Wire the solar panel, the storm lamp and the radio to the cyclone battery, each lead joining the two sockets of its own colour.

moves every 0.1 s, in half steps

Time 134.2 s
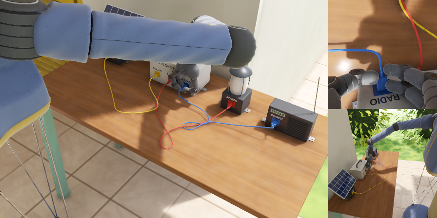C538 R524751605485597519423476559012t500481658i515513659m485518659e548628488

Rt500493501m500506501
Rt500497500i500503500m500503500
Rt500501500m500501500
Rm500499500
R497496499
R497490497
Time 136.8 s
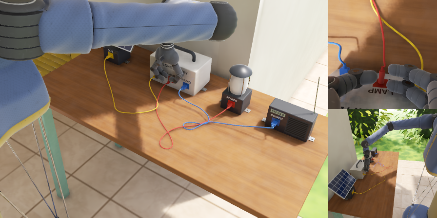C538 R507747616504600506415500553017t500480658i515519659m485519660e538622516

R499526504t500511495i500491496m500491496
R498518501500500500500t500501500i500499500m500498500
Rt500496503i500503502m500503502
Ri500505503
Rt500495503
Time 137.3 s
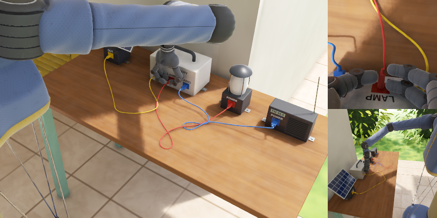C538 R508750617504600506415500553015t500481659i515518660m485517660e537625517

Rt500498501
Rt500506500i500496500m500496500
Ri500495500m500495500
Rm500495500
Rt500504500i500495500m500495500
Rt500499499i500495500m500495500
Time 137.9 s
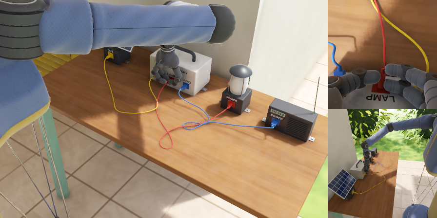C538 R508750617504600506415500553006t500485659i515513660m485513660e537625517

Rt500498499i500495500m500500499
Ri500494499m500500499
Ri500494500
hold
Rt500505498i500496498m500497499
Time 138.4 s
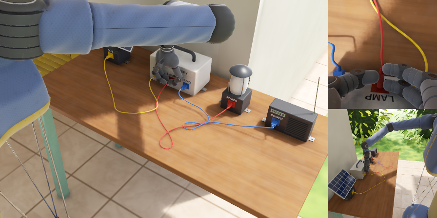C538 R507750617504600506415500553006t500483659i515509661m485513660e537625517

Rt500515492i500489492m500489494
Rt500524484i500481486m500482489
Rt500526482i500479485m500480488
Rt500526481i500479485m500479487
Ri500478485
Rm500478487
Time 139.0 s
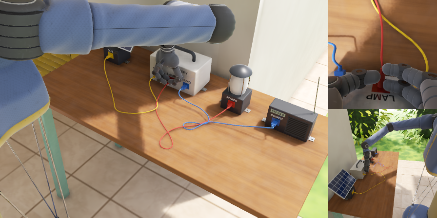C538 R508750617504600506415500553003t500485659i515509661m485512660e537625517

hold
Rt500526480
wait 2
R499502504
R502500506
R504500511
R507500514e494496513
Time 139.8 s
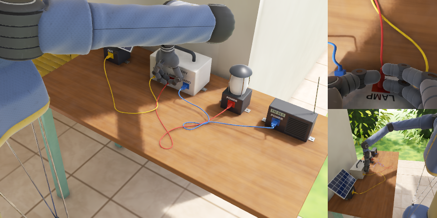C538 R508750617504600506415500553003t500485660i515509661m485512660e537625517

R509500518
R509500520
R511502519
R508500523t500524482i500477486m500493497
R509500524t500522485i500478488m500495498
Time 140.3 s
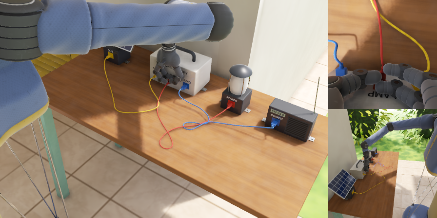C538 R509750617504600505415500553000t500487658i515510661m485499653e537624519

R509502524t500519487i500480489m500496499
Rt500512493i500485492
Rt500513493i500484492
Rt500513492m500495499
Rt500514492i500484491
R509500520
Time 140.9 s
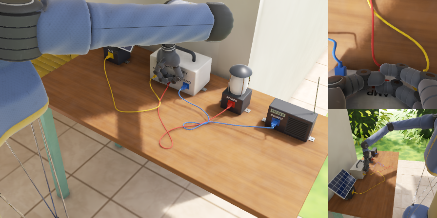C538 R509750618504600506415500553000t500493655i515505659m485498653e537624518

R507498514t500507495i500492494m500502501
R503496509t500494501i500506499m500514505
R501494504t500484503i500515501m500520506
R498492501t500484504i500516501m500523507
R493486498t500487504i500514502m500524507
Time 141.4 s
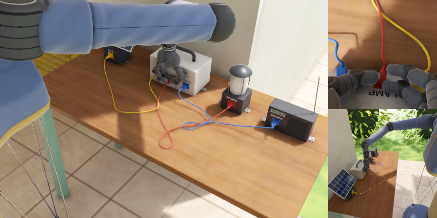C538 R509750618504600506415500553015t500480658i515519660m485514658e538624517

R490478497i500507500m500520505
R488470491i500501500m500514503
R485468488m500508501
R488476490m500496500
R491484493m500492499
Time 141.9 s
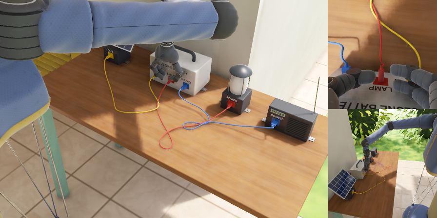C538 R507744616504600506415500553027t500476659i515522660m485529661e539621516

R495492498
Rm500495499
hold
hold
R490488489t500495499i500505500m500504499
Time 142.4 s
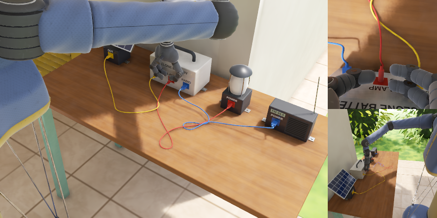C538 R507743615504600506415500553023t500476659i515522660m485522660e539621515

R480480475500502500500t500487500i500513500m500513499
R469466456i500512500m500512500
R458456439500502500500e520474467
R448446427500502500500e521442471
R443442421e519440472
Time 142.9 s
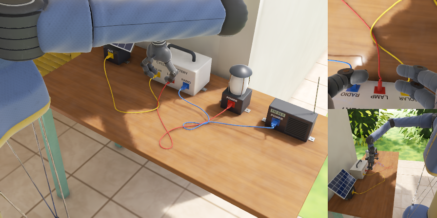C538 R497733601504600507416500554048t500464659i515534660m485534660e543614508

R441440419498502501500e518436472
R443444419e515434476
R445446426498502501500e513446476
R449454431496502501500
R460460442
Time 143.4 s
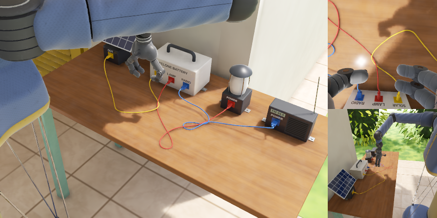C538 R484720582505600507417500556049t500463659i515535660m485534660e547599502

R466468455497502503500
R476476470498502501500
R485486482498502501500e495450508
R490492491
hold
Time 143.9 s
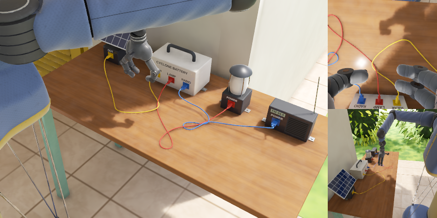C538 R480716576504600506418500557049t500463659i515535660m485534660e547591501

hold
hold
hold
hold
R510500498t500508500i500492500m500492500
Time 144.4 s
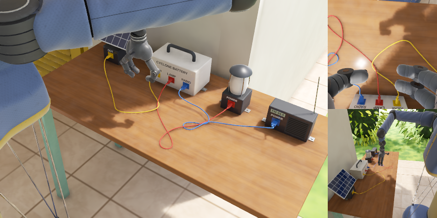C538 R480716576504600506418500557049t500464659i515534660m485534660e547591501

R526504497t500512500i500488500m500488500
R552512492i500488500
R574516488502498499500t500504500i500495500m500495500
R593520485t500501500i500497500m500497500e522506426
R599520485t500501500e518506432
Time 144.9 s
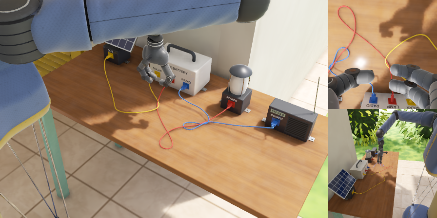C538 R498720573503600506417500556026t500474659i515523660m485523660e551593489

R601520485t500502499
R601522485t500502498i500496499m500496499
R603522484499498498500t500502500i500499500m500499500
R603520486m500501500e510508445
R601520486i500501500m500502500e507506455
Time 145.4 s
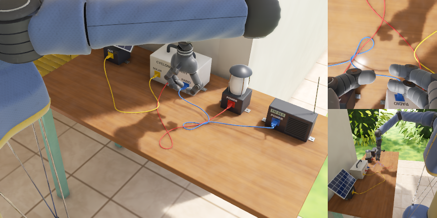C538 R526726569503600506417500555022t500477659i515521660m485521660e554596473

R601520485m500501500e506510457
R601522485501498497500i500501500
R601522486e505510466
R601522486e503506480
R597526492
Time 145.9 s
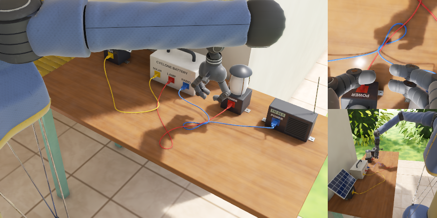C538 R553733565503600506416500554023t500477659i515522660m485522660e555597464

R588532502499498498500
R576532515
R556530524
R536526527
R521518522501498497500
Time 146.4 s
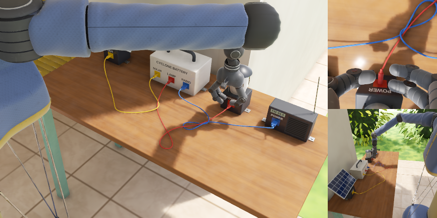C538 R570742570503600505415500553023t500477659i515522660m485522660e555602470

R509512514
R503504508
R499498503
hold
hold
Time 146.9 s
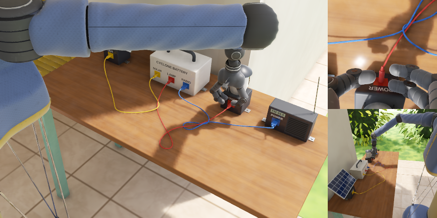C538 R571743571504600506415500553023t500477659i515522660m485522660e554604472

R498504501t500503499i500497500m500497500
R499512504t500505498i500497499m500497499
R500524506t500503500i500497500m500497500e496518518
R501530508t500505498i500496499m500496499e495518521
R500528506t500498500i500500501m500500501e495522517
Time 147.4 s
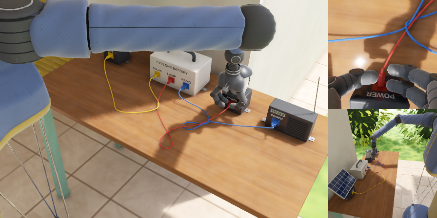C538 R572749573504600506415500553014t500482658i515518659m485518659e554606475

R498516505t500504498i500496499m500496499e496514512
R496506499t500498502i500501501m500501501
R497498499t500499501
hold
hold
Rt500504500i500496500m500496500
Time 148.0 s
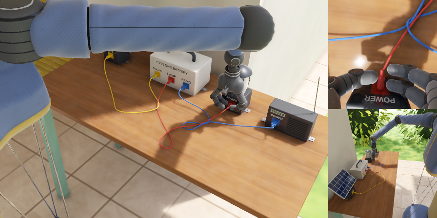C538 R572751573504600506415500553016t500480658i515518660m485518660e554607476

Rt500505500i500495500m500495500
Ri500495500m500495500
Rt500499500i500495500m500495500
Ri500495500m500495500
Ri500494500m500500499
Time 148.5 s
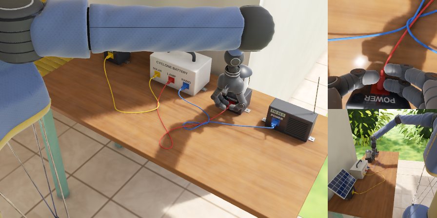C538 R572751573504600506415500553007t500483659i515512661m485512661e554607476

Ri500494499m500501499
Ri500494499
Ri500493499
Rt500501500i500497499
Rt500505498i500496497m500497499
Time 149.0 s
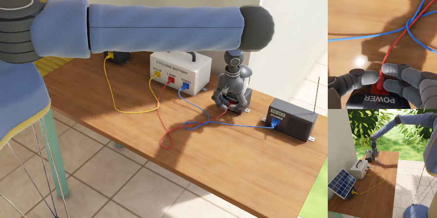C538 R572751573504600506415500553007t500482659i515508662m485513660e554607476

hold
hold
hold
hold
hold
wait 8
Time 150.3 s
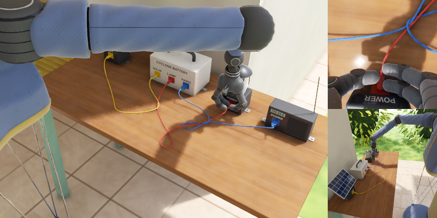C538 R572751573504600506415500553005t500483658i515509661m485512659e554607476

hold
R497494499
hold
hold
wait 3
R496494501
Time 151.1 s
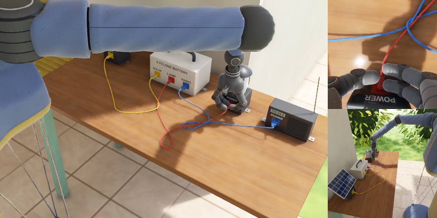C538 R572751573504600506415500553005t500484658i515509661m485512659e554607476

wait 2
Rt500504498i500495497m500498499
Rt500505498m500497499
Ri500494497
Rt500506497i500494496
Ri500493496m500496498
Rt500507497
Ri500492496m500495498
Rt500508496i500492495
Rt500509496m500494497
R497496499t500509495i500491495
Rt500510495m500493497
R498496501500500500500i500490494m500492496
Rt500511494
Ri500489494
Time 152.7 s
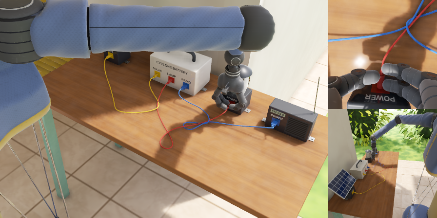C538 R572750573504600506415500553003t500484659i515508662m485512660e554607476

Rt500512493i500489493m500491495
hold
Rt500513493i500488493m500490495
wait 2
R499498503t500514492i500487492m500489494
R499498504
R503498508t500515491i500486491m500488493
R503498509
R504498511t500516490m500487493
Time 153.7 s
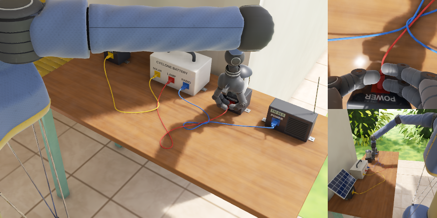C538 R572751573504600506415500553003t500484659i515507662m485512660e554607477

R507496512
R507496514t500517489i500485490m500486492
R508496516
R511496517
Rt500518489i500484490m500485492
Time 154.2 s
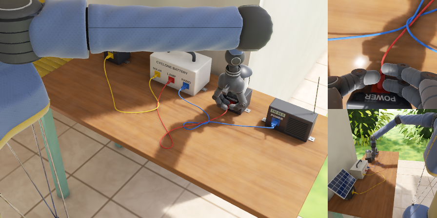C538 R572751574503600505415500553003t500485659i515508662m485512660e553608478

R511494517
Rt500518488i500483489m500484491
hold
Rt500519487i500482488
hold
R507494514t500520487i500481488m500483490
R503494509
R502494506t500521485i500481487m500482489
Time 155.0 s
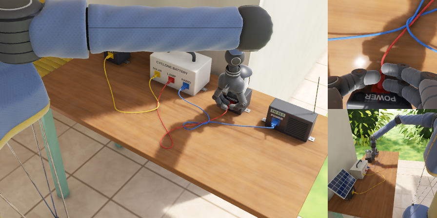C538 R572751574504600506415500553002t500485659i515508662m485512661e553608477

R499496504
R499496503
Rt500522484i500480486m500481488
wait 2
R497496499t500523484i500479486m500480488
Rt500524483
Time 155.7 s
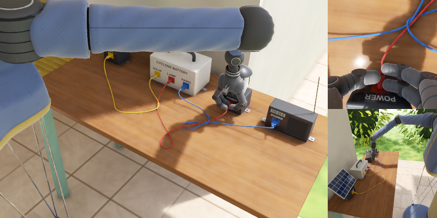C538 R572751574504600506415500553002t500485659i515507661m485511661e554608476

Rt500524482i500478485m500479487
hold
Rt500523483i500480486m500481488
R499496503t500510492i500495493m500494494
Rt500490498i500516498m500513498
Rt500479501i500524498m500523499
R499494503t500476501i500526499m500523501
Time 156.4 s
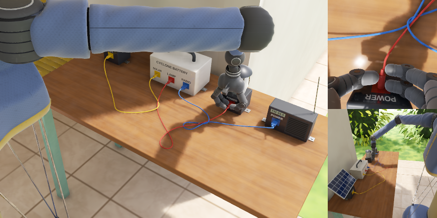C538 R572751574504600506415500553019t500478658i515518659m485520659e554608476

Rt500485501i500517500
Rt500495499i500508500m500505500
Ri500502501m500501500
R497492497t500501500
R493480492
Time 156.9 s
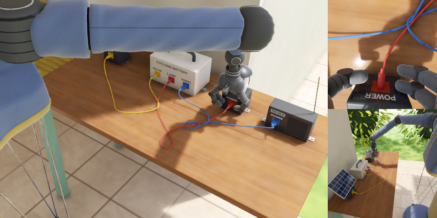C538 R572750574504600506415500553049t500463658i515535660m485535660e554607476

R485464482
R472446463
R459436445
R450438427500502500500e510470422
R443442421e506470417
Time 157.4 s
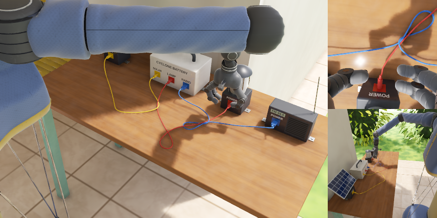C538 R565738563504600507415500553049t500464658i515535660m485535660e556600461

R445434424499504503500e502470418
R449426431
R454428438498504501500
R459434447498504501500
R467446457
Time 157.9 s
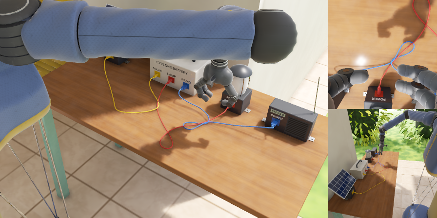C538 R553721546505600507417500556049t500464658i515535660m485535660e555593440

R475460467499502503500
R482470479
R489480487498502501500
hold
hold
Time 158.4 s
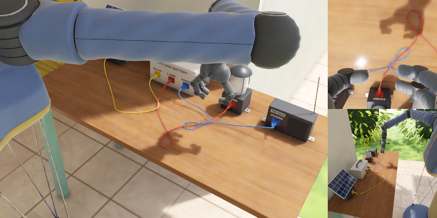C538 R549714540504600506418500557049t500464658i515535660m485535660e554592434

hold
hold
hold
hold
hold
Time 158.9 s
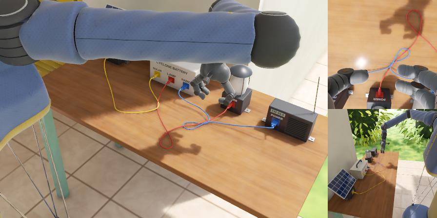C538 R549714540504600506418500557049t500464658i515535660m485535660e554592434

hold
hold
hold
hold
hold
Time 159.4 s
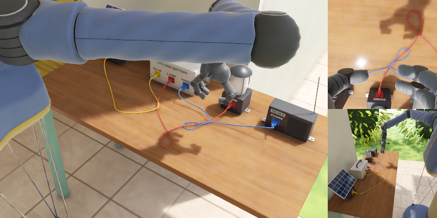C538 R549714540504600506418500557049t500464658i515535660m485535660e554592434

done
